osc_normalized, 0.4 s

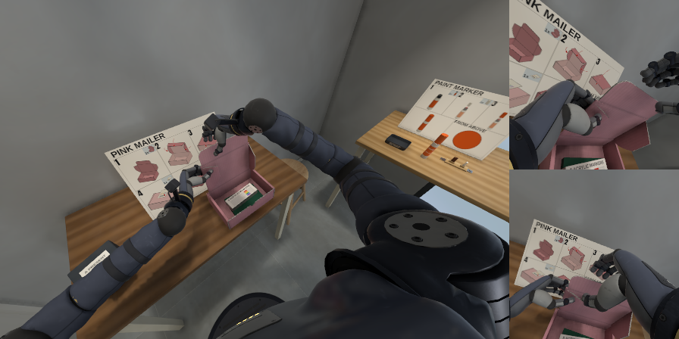R 553 -121 302, 21 34 -92, 96 8 26, 45, tips 15 16 124, 21 77 125, 4 76 126, -12 77 122, -27 79 110. L 565 -91 189, 32 -92 -24, -95 -32 0, 3, tips 15 -38 122, 20 -55 124, 4 -56 124, -12 -64 121, -27 -64 109. Base. Camera 120 -38 648, 59 -32 -74, -48 -88 0

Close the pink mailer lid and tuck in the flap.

[0.310, 0.130, 0.096, 0.129, -0.195, -0.062, 0.06, 0.000, 0.000, 0.000, 0.000, 0.000, 0.000, 0.000, 0.000, 0.000, 0.000, 0.000, 0.000, 0.000, 0.000, 0.000, 0.000, 0.000, 0.000, 0.000, 0.000, 0.000, 1.00, 0.005, -0.041, -0.013, -0.002, 0.026, -0.006, 0.002, 0.020, -0.001, 0.002, 0.015, 0.000, 0.001, 0.007, 0.000, 0.000, 0.000, 0.000]
